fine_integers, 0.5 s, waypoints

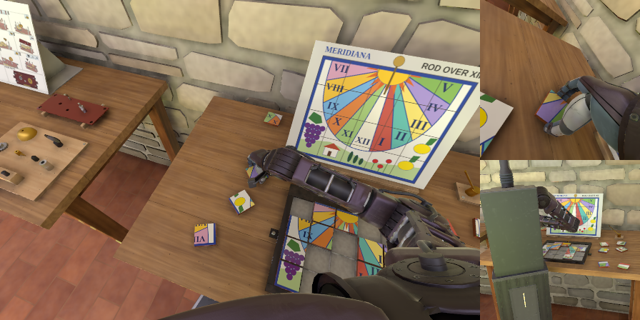R 454 -133 852, 1 0 -100, 98 20 1, 52, tips 13 6 104, 20 70 105, 5 71 105, -8 33 52, -17 33 46. Base. Camera 121 -16 1433, 55 -11 -83, -19 -98 0
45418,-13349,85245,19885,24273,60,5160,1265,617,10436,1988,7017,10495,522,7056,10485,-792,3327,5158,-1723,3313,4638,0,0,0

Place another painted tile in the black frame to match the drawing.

43913,-15005,91027,19096,24915,92,3706,1287,1513,10460,1961,6549,10518,522,6656,10485,-786,3417,4836,-1758,3417,4382,-1,-5,0
